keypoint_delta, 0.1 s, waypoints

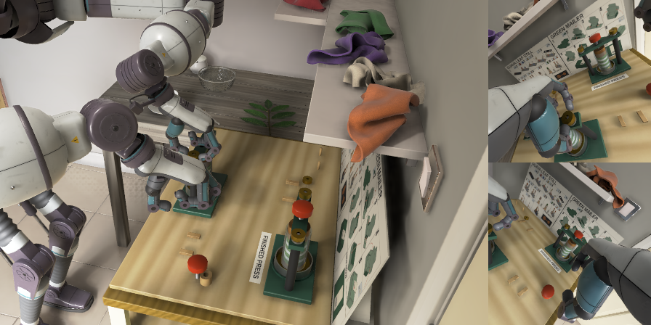R -89 610 673, 2 100 1, 99 -2 13, 29, tips 24 24 134, 25 92 135, 8 54 93. L -91 652 921, 2 100 1, -100 2 -5, 12, tips 13 -35 133, 38 -80 135, 9 -55 87. Base. Camera 841, 3 58 81, 100 -6 0

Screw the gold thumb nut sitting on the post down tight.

R500500500t500500500i500500501m500500500 L500499501495500498504500498t510503500i491497500m500500499 B500500500
